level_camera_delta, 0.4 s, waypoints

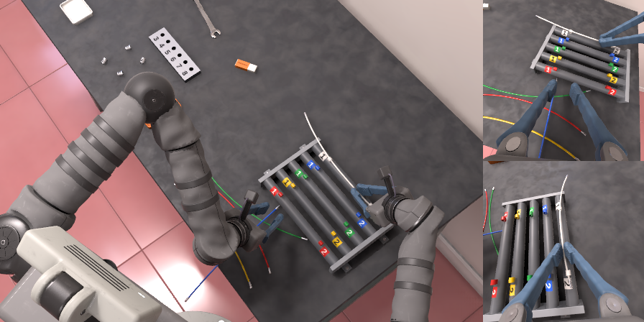R 210 1487 574, -40 74 54, 80 0 59, 2. L -14 1451 507, 46 74 50, 74 0 -68, 29. Camera 1539, -5 91 41, 100 6 0

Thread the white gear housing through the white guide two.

R515499483500500500498 L500500500
